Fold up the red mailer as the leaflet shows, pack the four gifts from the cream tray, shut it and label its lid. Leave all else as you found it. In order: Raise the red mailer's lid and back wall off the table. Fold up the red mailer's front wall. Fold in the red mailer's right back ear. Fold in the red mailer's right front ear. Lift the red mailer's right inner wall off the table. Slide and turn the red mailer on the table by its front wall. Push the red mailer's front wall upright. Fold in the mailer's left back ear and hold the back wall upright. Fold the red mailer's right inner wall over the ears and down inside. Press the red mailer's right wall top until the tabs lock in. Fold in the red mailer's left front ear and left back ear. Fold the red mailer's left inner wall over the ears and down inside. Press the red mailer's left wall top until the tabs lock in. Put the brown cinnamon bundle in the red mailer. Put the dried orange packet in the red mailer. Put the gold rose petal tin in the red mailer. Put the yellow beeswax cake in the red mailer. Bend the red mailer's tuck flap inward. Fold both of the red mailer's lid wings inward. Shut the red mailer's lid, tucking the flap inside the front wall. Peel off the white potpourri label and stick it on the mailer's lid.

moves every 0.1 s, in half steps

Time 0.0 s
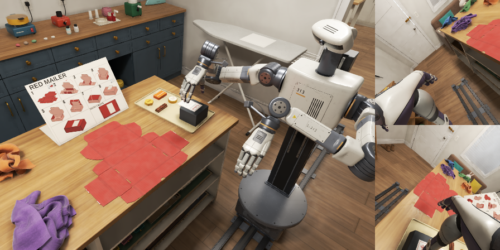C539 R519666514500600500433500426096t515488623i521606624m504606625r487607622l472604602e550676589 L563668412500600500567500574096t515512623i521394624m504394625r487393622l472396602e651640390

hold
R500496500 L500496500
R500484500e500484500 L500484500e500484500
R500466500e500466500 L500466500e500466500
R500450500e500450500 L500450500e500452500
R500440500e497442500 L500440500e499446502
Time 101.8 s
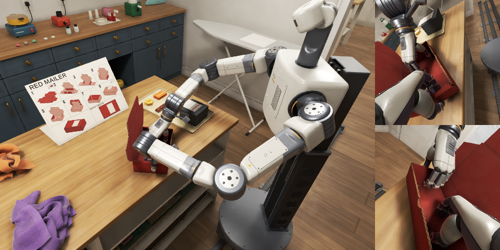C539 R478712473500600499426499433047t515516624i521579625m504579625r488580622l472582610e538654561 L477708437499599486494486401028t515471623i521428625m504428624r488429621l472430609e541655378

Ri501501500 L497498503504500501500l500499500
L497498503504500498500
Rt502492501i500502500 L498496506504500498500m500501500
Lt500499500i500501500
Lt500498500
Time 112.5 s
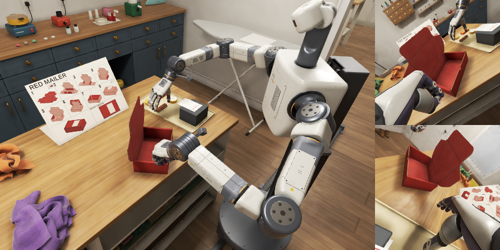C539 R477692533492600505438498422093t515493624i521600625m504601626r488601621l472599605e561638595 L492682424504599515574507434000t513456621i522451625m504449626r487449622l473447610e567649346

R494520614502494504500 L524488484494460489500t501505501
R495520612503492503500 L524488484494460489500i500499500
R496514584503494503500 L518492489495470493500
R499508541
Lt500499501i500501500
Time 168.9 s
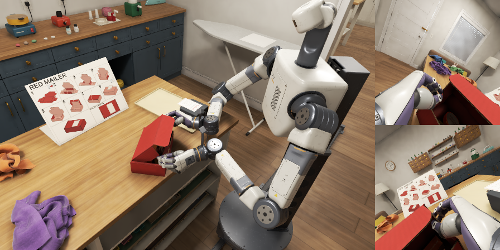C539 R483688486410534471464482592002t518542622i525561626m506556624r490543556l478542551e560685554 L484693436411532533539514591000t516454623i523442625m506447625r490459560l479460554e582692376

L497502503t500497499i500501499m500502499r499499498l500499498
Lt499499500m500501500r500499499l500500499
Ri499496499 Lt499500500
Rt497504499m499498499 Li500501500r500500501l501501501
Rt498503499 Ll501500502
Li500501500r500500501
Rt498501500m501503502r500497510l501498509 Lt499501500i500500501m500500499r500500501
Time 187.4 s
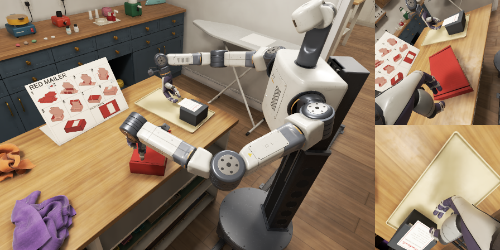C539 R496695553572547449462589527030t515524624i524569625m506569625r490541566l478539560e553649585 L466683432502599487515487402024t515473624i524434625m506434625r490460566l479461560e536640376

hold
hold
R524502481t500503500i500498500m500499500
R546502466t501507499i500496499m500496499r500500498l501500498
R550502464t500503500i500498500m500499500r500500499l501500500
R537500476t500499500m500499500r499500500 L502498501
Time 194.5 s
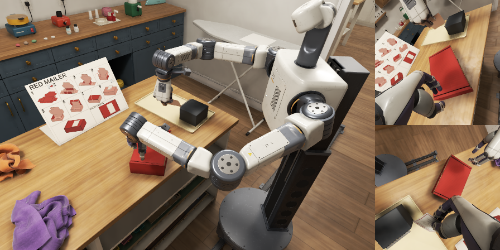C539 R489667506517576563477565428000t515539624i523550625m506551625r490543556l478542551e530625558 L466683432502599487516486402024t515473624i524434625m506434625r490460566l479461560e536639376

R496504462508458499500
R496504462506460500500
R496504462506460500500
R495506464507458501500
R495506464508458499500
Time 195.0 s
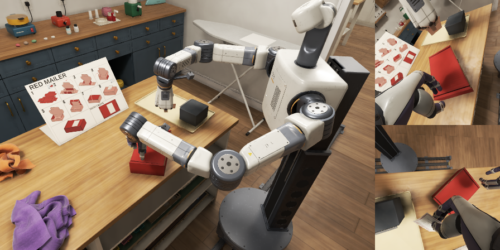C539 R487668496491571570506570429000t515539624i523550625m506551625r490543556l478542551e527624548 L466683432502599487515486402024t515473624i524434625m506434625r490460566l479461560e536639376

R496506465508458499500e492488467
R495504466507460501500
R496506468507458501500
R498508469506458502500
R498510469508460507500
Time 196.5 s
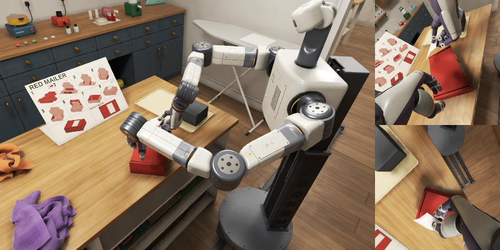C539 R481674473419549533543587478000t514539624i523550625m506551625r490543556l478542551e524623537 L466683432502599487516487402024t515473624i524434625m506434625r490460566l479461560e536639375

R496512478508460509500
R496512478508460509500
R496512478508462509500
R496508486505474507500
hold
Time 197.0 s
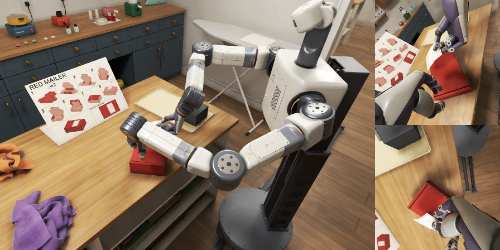C539 R480676466409540509540591497000t514539624i523550625m506551625r490543556l478542551e525623538 L466683432502599487516487402024t515473624i524434625m506434625r490460566l479461560e536639375

hold
R500500500
hold
R498514499
R497538497500496500500
R498554496
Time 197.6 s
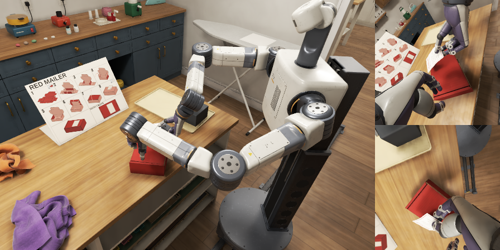C539 R480681466409540507540591498000t514539624i523550625m506551625r490543556l478542551e525625538 L466683432502599487516487402024t515473624i524434625m506434625r490460566l479461560e536639375

R503552497
R507544498 L496504520
R514540499 L488512556500498500500
R514538499 L485518588
R511536502 L487520600500498500500
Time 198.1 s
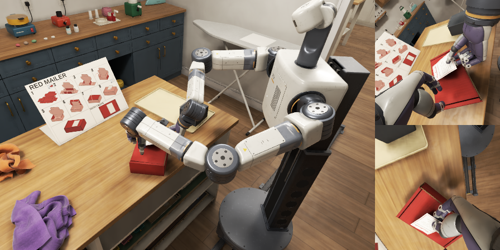C539 R482692465409540506540592498000t514539624i523550625m506551625r490543556l478542551e525631537 L464686443503599487516486402024t515473624i524434625m506434625r490460566l479461560e533640382

R507526501 L493520600499498502500
L500522601
R503508500t501511496i499495499 L504526581
L503534548
L501538517
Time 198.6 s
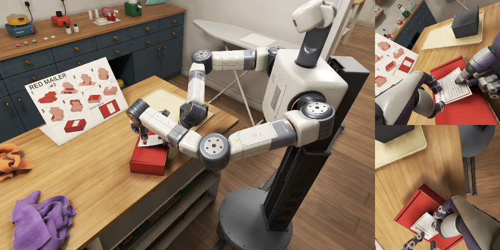C539 R483693466409540506540591497000t514538624i523550625m506549624r490543556l478542551e525633537 L464691462502599486517486403024t515473624i524434625m506434625r490460566l479461560e529642397

Rm500501501 L499532502
L499526502
L500526500e499504502
L500524500
Li500497501m500497501
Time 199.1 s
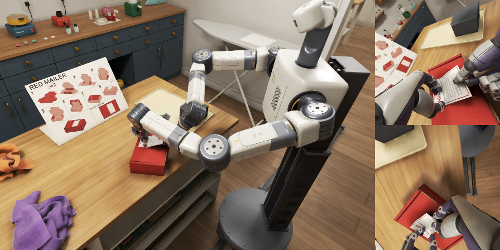C539 R483693466409540506540591497000t514538624i523549625m506549625r490543556l478542551e525633537 L464696463501599487517487402021t515473624i523437624m506437624r490460566l479461560e529644397

Li500496502
Li501494502m500495502
Lm501495502
Rt501509497i499497498m500500499 L498520493i501492502m501494502
R498502499t500503499i500499500m500500499
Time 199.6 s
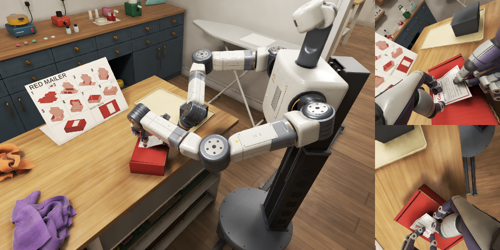C539 R483693466409540506540591497000t514538624i523549625m506549625r490543556l478542551e525633537 L464696463501599488517488402021t515473624i523437624m506436624r490460566l479461560e529644397

R498498499t500499500i500501500m500501500 Li501491502
R497494500t500497500i500503500m500503500 L500520494497500497500i501491503m500494503
R494488500t500495500i500502499m500505500 Li501490503m500494503
R494484500t500485500i501518500m500517500r500498504l501498502 Lm500493503
R494486500t501488500i501518498r500499503l501498503 L498522496i501490502
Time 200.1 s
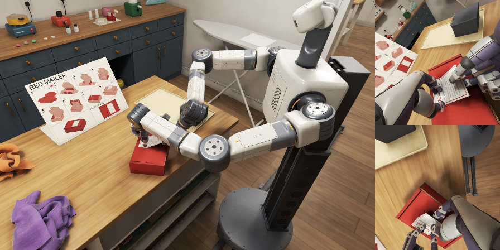C539 R482691465409540506540592498016t514528624i524558627m506560625r490542558l479541552e525632537 L464696463501599488517488402023t515473624i523436625m506434625r490460566l479461560e529644397

R496488502t501494500i500523496r500498507l501498506 Li501489502
R502492501t500501500i499517496r500500504l500499505
R517494499t500502500i499509499r500499503 Li502489502
R532496496i500496502m501499499r500500502l500500502 Li502488502
R546496495i500490502m501496497l500500502 Lm501493503
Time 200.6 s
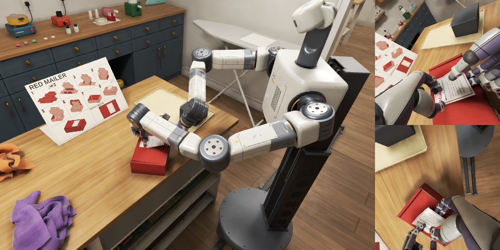C539 R485689466408540507539592498032t515526624i523574624m506572628r490541563l479539558e525631538 L464696463502599488517488402023t515473624i524435625m506434625r490460566l479461560e529644397

R549496495r500500502 Li501488502
R538498493i500495501m500493496 Li501488502m500493503
Ri500496500m500495497r500499502 Li500489502
hold
Ri500496499m499495496
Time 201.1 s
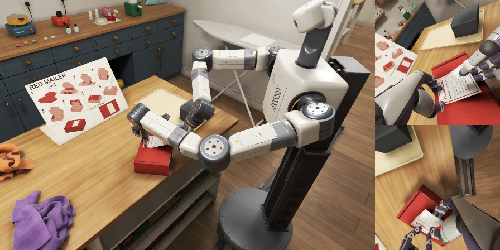C539 R490689465408539507539592498027t515526624i524568626m507568625r490540566l478539559e525631538 L464695463502599488517488402025t515473624i524433626m507433626r490460566l479461560e529644397

Lm500495502
R503500497 Li500491501
Ri500499500m499500500
Ri500502500m500502502 Lm499496501
Rm500503502 Li500494501m499497501
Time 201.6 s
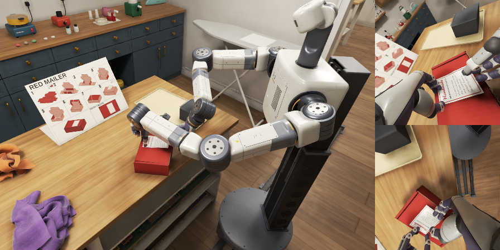C539 R491688465409540506540592498025t515526624i524566625m506566624r490540566l478539559e525631538 L464695463501599488517488402026t515473624i523431626m506432626r490460566l479461560e529644397

L498520496
Rm500501501 L501502496i501495501m500497501
L515488498m500498501
L548488497i501497501
L572496494i500503500m500502499
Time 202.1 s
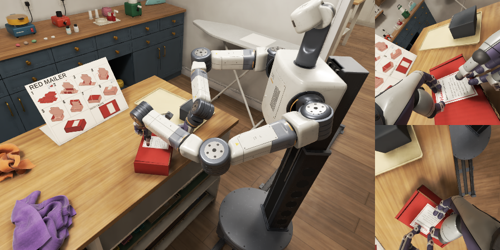C539 R490689465409541506540591498026t515526624i524567625m506567625r490540566l478539559e525631538 L469694463502599486517486402030t515473624i524426627m506430627r490460566l479461560e530644393

L562518493i500507499m500503499
L528530495m500503499
L504526501
Li500502500
Lm501499500
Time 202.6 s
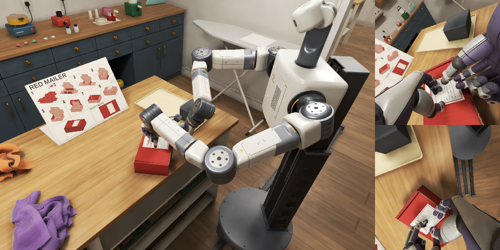C539 R491689465409540506540592498026t515526624i524567625m506567625r490540566l478539559e525631538 L475696463501599487517487402023t515473624i524435625m506435625r490460566l479461560e533647387

Li500499501
Li500498501m501498501
hold
Rt500497500i500503500m500503500 Li500498501
R521492503498500499500t500485500i500515500m500515500 L501504493i500497501m500498501
R554480508498500496500t500479500i500521500m500521500 L504490493i501497501
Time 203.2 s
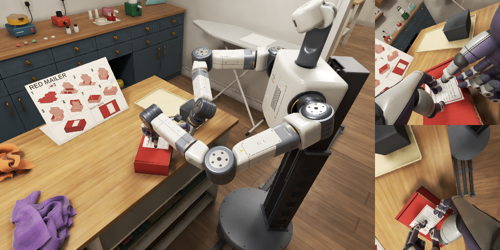C539 R493688465409541506541591497042t515519625i524576625m506575626r490540566l478539559e525631538 L475696462502599487517487402024t515473624i523433626m507433625r490460566l479461560e533647387

R571468525499500489500t500482500i500518500m500518500 L519484493
R568460546500502482500 L540486497
R563456565498502477500 L542506497i500501500m500501500
R559454572498502475500 L525528498e510510485
R555454574498502475500 L506530500e504504495
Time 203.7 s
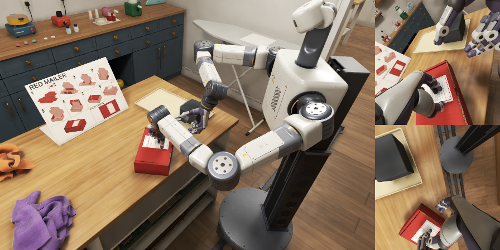C539 R510678478417555506555583496070t515504624i524589625m506589625r490540566l478539559e527626551 L482696462502599487517487402023t515473624i524435625m507435625r490460566l479461560e535648382

R553456570498502475500 Le502504501
R539470550499502480500 L500504497i500498500
R516486524 L504488495m500498500
L517482496i500497500m500498500
L531486495i500499500
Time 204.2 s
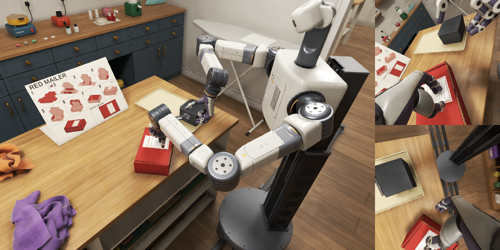C539 R517673486423564506564577495070t515504624i524589625m506589625r490540566l478539559e531623561 L484694461502599486517486402024t515473624i524433625m507433625r490460566l479461560e536647381

L535506496
L523526498i500501500
L507530501
hold
Lm500499501
Li500498501
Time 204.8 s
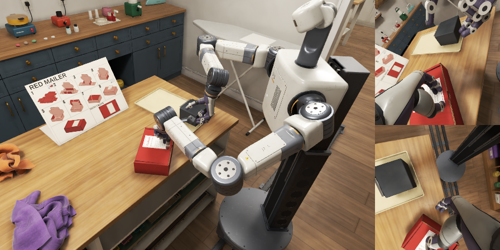C539 R517673487423564506563577495070t515504624i524589625m506589625r490540566l478539559e531623561 L488696461502599487517487402022t515473624i523436625m506435624r490460566l479461560e538649379

Li500497501
hold
Li501496501m500498501
Li501496502m500497502
Li501495502
R496502499
hold
Li501494501m500497501
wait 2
L501480490t500508500i501485501m500488501
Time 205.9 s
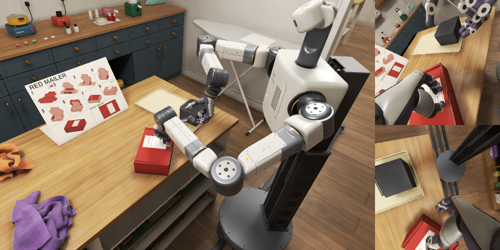C539 R517673486423564506563577495070t515504624i524589625m506589625r490540566l478539559e531623561 L488696461502599487517487402023t515473624i524435625m506434625r490460566l479461560e538649378

L503448479t500513500i500477500m499480501e499468480
L503432454i500483499m500484500
L506440429i499497499m500495499
L509452410i500505500m500503499
L509456407
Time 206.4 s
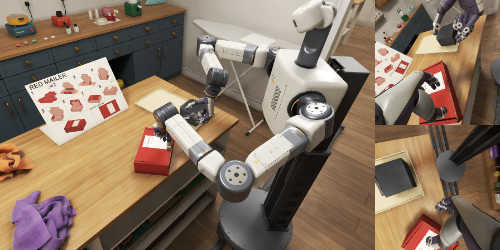C539 R517673486423564506564577495070t515504624i524589625m506589625r490540566l478539559e531623561 L490683446502599487517486402051t515485624i524419625m506419625r490460566l479461560e541642368

L506458407
L506458407
L508456409
L508460414e539474452
R500500500 L506474441
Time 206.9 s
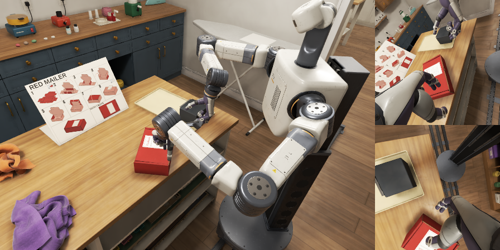C539 R517673486423564506564577495070t515504624i524589625m506589625r490540566l478539559e531623561 L492672424502599487517487402050t515486624i524420625m506420625r490460566l479461560e551637355

hold
hold
hold
hold
hold
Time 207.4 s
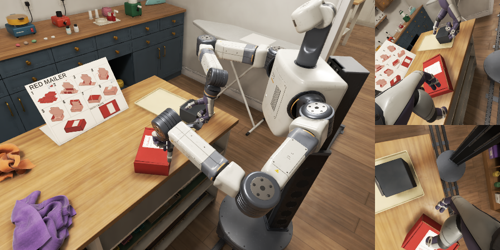C539 R517673487423564506564577495070t515504624i524589625m506589625r490540566l478539559e531623561 L492672423502599486517486402050t515486624i524420625m506420625r490460566l479461560e552636353

hold
hold
hold
hold
hold
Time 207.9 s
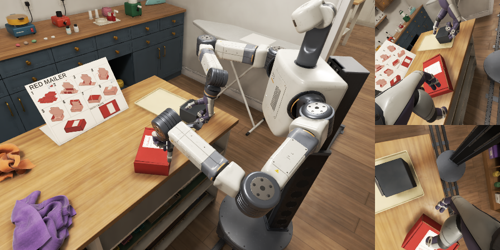C539 R517673487423564506564577495070t515504624i524589625m506589625r490540566l478539559e531623561 L492672423502599486517486402050t515486624i524420625m506420625r490460566l479461560e552636353

hold
hold
hold
hold
hold
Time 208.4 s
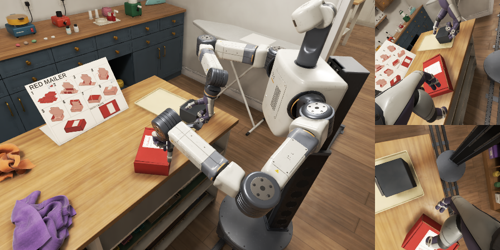C539 R517673486423564506564577495070t515504624i524589625m506589625r490540566l478539559e531623561 L492672423502599486517486402050t515486624i524420625m506420625r490460566l479461560e552636353

done
